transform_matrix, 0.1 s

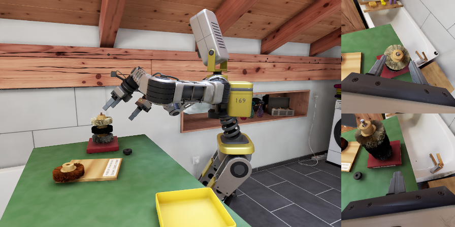R 485 46 118, 59 37 -72, 53 -85 0, 0. L 541 186 203, 72 -5 -70, -7 -100 0, 62. Base. Camera 117 1124 374, 14 -97 -20, -99 -14 0
right matrix: 0.609 0.527 0.593 0.485 0.375 -0.850 0.370 0.046 0.699 -0.003 -0.716 0.118; gripper: 0.000
left matrix: 0.694 -0.068 0.716 0.541 -0.048 -0.998 -0.048 0.186 0.718 -0.001 -0.696 0.203; gripper: 0.062
base: 0.000 0.000 0.000

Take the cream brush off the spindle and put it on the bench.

right matrix: 0.609 0.527 0.592 0.485 0.374 -0.850 0.371 0.046 0.699 -0.005 -0.715 0.118
left matrix: 0.694 -0.067 0.717 0.544 -0.046 -0.998 -0.049 0.186 0.718 0.001 -0.696 0.200
